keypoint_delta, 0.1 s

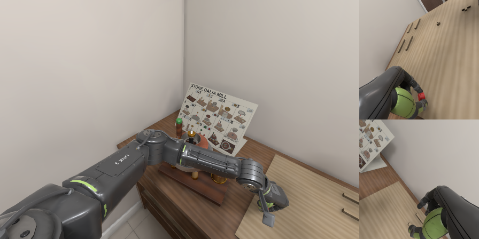R 479 294 219, 0 100 0, 38 0 92, 24, tips 15 20 124, 15 74 125, 6 43 74, -10 40 66, -21 39 59. L 302 555 234, 3 100 5, -100 3 4, 5, tips 16 -33 124, 16 -61 125, 7 -44 65, -10 -42 58, -22 -41 53. Base. Head 28 36. Camera 617, 0 58 81, 100 0 0

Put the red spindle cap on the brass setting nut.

R500500500500499500500499500t500500500i500500500m500500500r500500500l500500500 L503502485508495533498496529t500496499i501505499m500500500r500500500l500500500 B500500500
